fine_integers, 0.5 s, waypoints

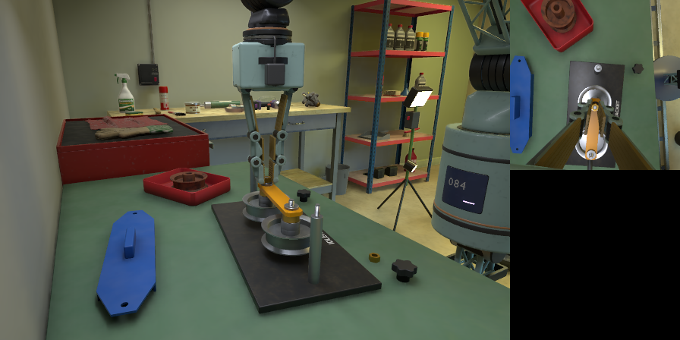R 802 -3 124, 0 0 -100, -97 24 0, 15. Camera 1119 573 314, -43 -86 -28, -89 45 0
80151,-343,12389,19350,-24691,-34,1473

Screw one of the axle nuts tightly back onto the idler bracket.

80249,-244,12382,7507,-30535,19,0
